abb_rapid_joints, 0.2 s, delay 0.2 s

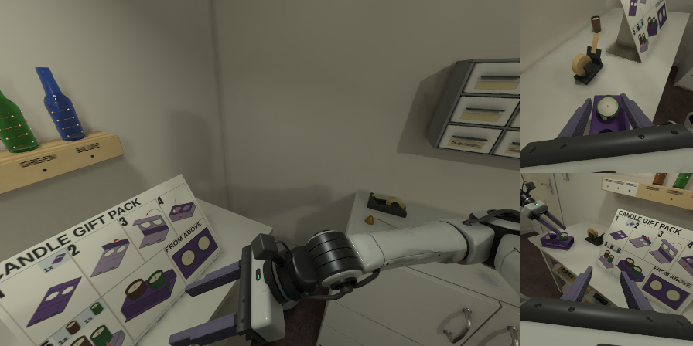R joints 66 56 -80 139 -122 35 19, 367 15 998, 30 81 -50, 94 -34 0, 65. L joints -37 6 76 135 -98 92 -47, 223 451 901, 70 -15 -70, -21 -98 0, 69. Torso joints 363. Base. Camera 155 -33 1361, 82 -32 -47, -36 -93 0
T_ROB_R: MoveAbsJ [66.3,56.3,-79.6,138.8,-122.2,34.9,18.9], vmax, fine, tool0;
T_ROB_R: g_MoveTo 65.5;
T_ROB_L: MoveAbsJ [-36.9,5.5,76.4,135.0,-98.0,92.2,-46.6], vmax, fine, tool0;
T_ROB_L: g_MoveTo 68.7;
Set_torso [363.0];
Set_base [0.0,0.0,0.0];

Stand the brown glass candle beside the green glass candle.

T_ROB_L: MoveAbsJ [-31.5,22.9,73.4,131.5,-97.3,93.2,-32.8], vmax, fine, tool0;
T_ROB_L: g_MoveTo 86.9;
